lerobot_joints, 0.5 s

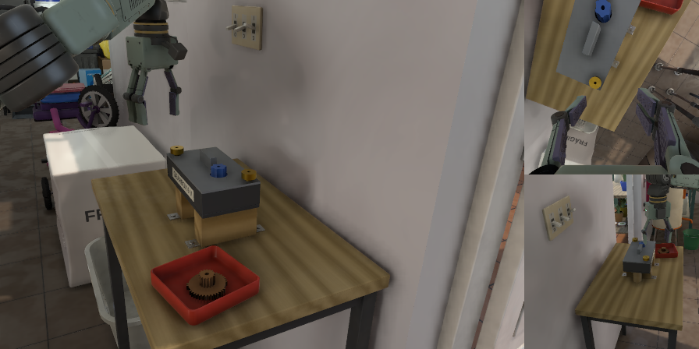R joints 63 116 -71 96 -61 103 122, 682 -63 998, 0 0 -100, -99 -17 0, 80. Torso joints 555. Camera 263 -825 1214, 63 67 -38, 74 -67 3
{"j1.pos": 63.0, "j2.pos": 116.3, "j3.pos": -71.5, "j4.pos": 96.4, "j5.pos": -61.2, "j6.pos": 103.4, "j7.pos": 121.5, "grip.pos": 67, "t1.pos": 554.9}

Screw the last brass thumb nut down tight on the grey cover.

{"done": true}
